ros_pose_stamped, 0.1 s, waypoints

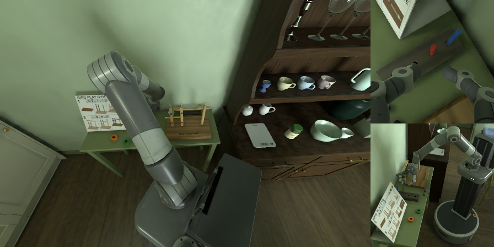R 545 -387 955, 45 -3 -89, -3 -100 2, 31, tips 0 -28 176, 30 122 160, 0 26 178, -30 124 157. Base. Head -62 52. Camera -25 90 1693, 29 -54 -79, -88 -47 0
pose: {position: {x: 0.5449, y: -0.3868, z: 0.9549}, orientation: {x: 0.973, y: -0.013, z: 0.232, w: 0.014}}
gripper: {position: 0.0309}
thumb: {thumb_x: 0.0000, thumb_y: -0.0281, thumb_z: 0.1757}
index: {index_x: 0.0303, index_y: 0.1218, index_z: 0.1597}
middle: {middle_x: 0.0000, middle_y: 0.0260, middle_z: 0.1783}
ring: {ring_x: -0.0303, ring_y: 0.1244, ring_z: 0.1569}
base: {forward: 0.0000, left: 0.0000, turn_left: 0.000}
head: {pan: -1.082, tilt: 0.909}

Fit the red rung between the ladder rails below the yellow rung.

pose: {position: {x: 0.5614, y: -0.3912, z: 0.9421}, orientation: {x: 0.946, y: -0.009, z: 0.323, w: 0.004}}
thumb: {thumb_x: 0.0000, thumb_y: -0.0280, thumb_z: 0.1757}
index: {index_x: 0.0303, index_y: 0.1245, index_z: 0.1568}
middle: {middle_x: 0.0000, middle_y: 0.0259, middle_z: 0.1784}
ring: {ring_x: -0.0303, ring_y: 0.1245, ring_z: 0.1568}
base: {forward: -0.0007, left: 0.0000, turn_left: 0.001}
head: {pan: -1.068, tilt: 0.909}
